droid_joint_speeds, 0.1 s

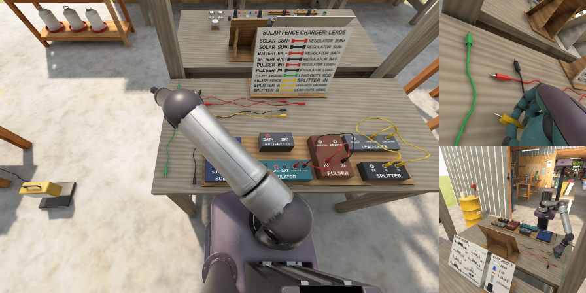R joints -46 73 -15 56 -31 46 98, 636 332 869, 0 0 -100, 82 -57 0, 0, tips 19 36 105, 19 57 107, 6 43 68, -10 40 60, -21 40 54. Torso joints 777. Base. Head 0 62. Camera 7 156 1643, 47 0 -88, 0 -100 0

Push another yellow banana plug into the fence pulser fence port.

[0.00, -0.12, 0.01, 0.03, 0.02, 0.07, -0.07, 1.00, 0.000, 0.000, 0.000, 0.000, 0.000, 0.000, 0.000, 0.000, 0.000, 0.000, 0.000, 0.000, 0.000, 0.000, 0.000, 0.000, 0.000, 0.000, 0.00, 0.00, 0.00]
